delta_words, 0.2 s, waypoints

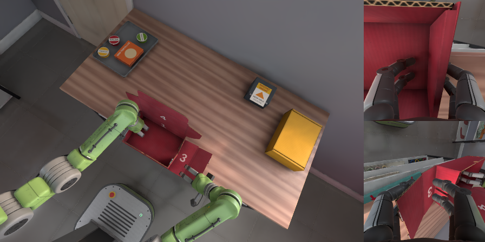R 90 898 44, -47 77 44, -67 -63 39, 34, tips 19 -25 147, 18 25 146, -18 25 146, -18 -26 147. L -157 929 257, -1 100 4, -86 -3 51, 38, tips 18 28 146, 18 -26 146, -18 -29 147, -18 28 147. Base. Camera 947, 7 95 31, 100 -7 0

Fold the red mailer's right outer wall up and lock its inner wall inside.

R left 27 up 33 away 29 tipnear 4 tipright 7 close 1t500501500i500500500m500500500r500501500 L left 1 down 7 tipaway 0 open 8t500500500i500492503m500500500r500500500 B500500500
